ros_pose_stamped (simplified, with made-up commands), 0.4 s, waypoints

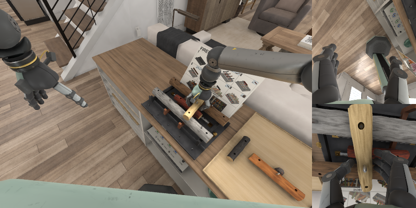R 597 -182 129, 2 2 -100, 58 81 3, 48, tips 0 -34 145, 23 32 146, 0 32 147, -23 32 147. L 376 343 382, 0 0 -100, 0 -100 0, 126, tips 0 76 145, 23 -74 147, 0 -74 147, -23 -74 147. Base. Camera 129 7 732, 60 5 -80, 8 -100 0
right_pose: {position: {x: 0.5973, y: -0.1815, z: 0.1294}, orientation: {x: 0.305, y: 0.952, z: 0.013, w: 0.007}}
right_gripper: {position: 0.0477}
right_thumb: {thumb_x: 0.0000, thumb_y: -0.0336, thumb_z: 0.1447}
right_index: {index_x: 0.0230, index_y: 0.0319, index_z: 0.1465}
right_middle: {middle_x: 0.0000, middle_y: 0.0318, middle_z: 0.1468}
right_ring: {ring_x: -0.0230, ring_y: 0.0317, ring_z: 0.1469}
left_pose: {position: {x: 0.3760, y: 0.3434, z: 0.3821}, orientation: {x: 1.000, y: 0.000, z: -0.001, w: 0.000}}
left_gripper: {position: 0.1261}
left_thumb: {thumb_x: 0.0000, thumb_y: 0.0757, thumb_z: 0.1449}
left_index: {index_x: 0.0230, index_y: -0.0740, index_z: 0.1466}
left_middle: {middle_x: 0.0000, middle_y: -0.0740, middle_z: 0.1466}
left_ring: {ring_x: -0.0230, ring_y: -0.0740, ring_z: 0.1466}
base: {forward: 0.0000, left: 0.0000, turn_left: 0.000}

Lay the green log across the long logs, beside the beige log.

right_pose: {position: {x: 0.5919, y: -0.1860, z: 0.1817}, orientation: {x: 0.305, y: 0.952, z: 0.013, w: 0.007}}
right_gripper: {position: 0.0486}
right_thumb: {thumb_x: 0.0000, thumb_y: -0.0336, thumb_z: 0.1450}
right_index: {index_x: 0.0230, index_y: 0.0321, index_z: 0.1465}
right_middle: {middle_x: 0.0000, middle_y: 0.0320, middle_z: 0.1468}
right_ring: {ring_x: -0.0230, ring_y: 0.0320, ring_z: 0.1468}
left_pose: {position: {x: 0.3761, y: 0.3436, z: 0.3820}, orientation: {x: 1.000, y: 0.000, z: -0.001, w: 0.000}}
